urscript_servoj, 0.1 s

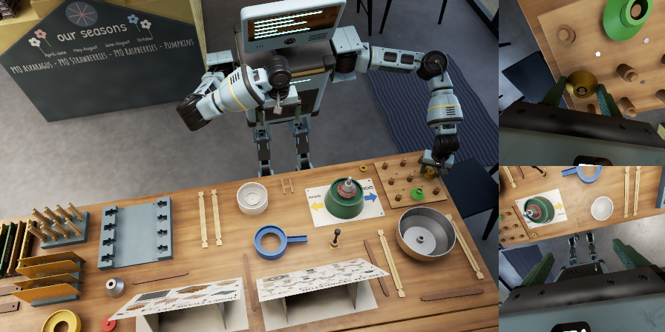R joints 131 22 -67 100 -61 115 -91, 357 -78 495, 0 0 -100, 0 -100 0, 110. L joints 104 76 -118 84 93 -59 -22, 411 564 36, 0 0 -100, -49 -87 0, 57. Torso joints 474. Base. Camera 1189 -226 1469, -56 2 -83, 15 98 -8
servoj([2.2837, 0.3815, -1.1755, 1.7396, -1.0563, 2.0029, -1.5891]) # right
rq_move(0) # right
servoj([1.8140, 1.3210, -2.0560, 1.4614, 1.6150, -1.0254, -0.3768]) # left
rq_move(122) # left
set_torso([0.474])
set_base([0.000, 0.000, 0.0000])

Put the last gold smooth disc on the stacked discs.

servoj([2.2833, 0.3827, -1.1753, 1.7404, -1.0564, 2.0027, -1.5895]) # right
servoj([1.8729, 1.3559, -2.0203, 1.5500, 1.5765, -1.1173, -0.3169]) # left
rq_move(127) # left
